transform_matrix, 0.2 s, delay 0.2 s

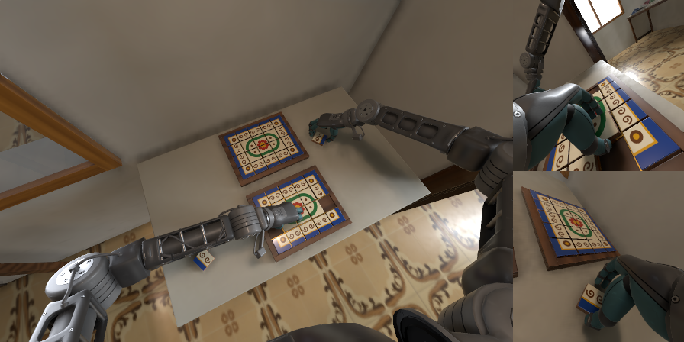R 562 -422 25, 1 1 -100, 74 67 1, 58, tips 15 10 124, 24 83 125, 7 84 125, -10 40 66. L 284 -157 36, -5 -19 -98, -8 98 -19, 46, tips 16 -15 124, 23 -77 125, 6 -77 125, -10 -42 58. Base. Head -19 67. Camera 215 -19 733, 37 -13 -92, -33 -95 0
right matrix: -0.671 0.741 0.006 0.562 0.741 0.671 0.009 -0.422 0.003 0.011 -1.000 0.025; gripper: 0.058; thumb: 0.015 0.010 0.124; index: 0.024 0.083 0.125; middle: 0.007 0.084 0.125; ring: -0.010 0.040 0.066
left matrix: -0.996 -0.077 -0.046 0.284 -0.067 0.979 -0.194 -0.157 0.060 -0.190 -0.980 0.036; gripper: 0.046; thumb: 0.016 -0.015 0.124; index: 0.023 -0.077 0.125; middle: 0.006 -0.077 0.125; ring: -0.010 -0.042 0.058
base: 0.000 0.000 0.000
head: -0.333 1.169

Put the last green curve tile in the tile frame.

right matrix: -0.671 0.741 0.007 0.562 0.742 0.671 0.009 -0.422 0.002 0.011 -1.000 0.018; ring: -0.010 0.040 0.065
left matrix: -0.997 -0.074 0.018 0.283 -0.076 0.980 -0.184 -0.155 -0.004 -0.185 -0.983 0.034; gripper: 0.032; thumb: 0.015 -0.022 0.124; index: 0.024 -0.073 0.124; middle: 0.006 -0.073 0.124; ring: -0.010 -0.042 0.057
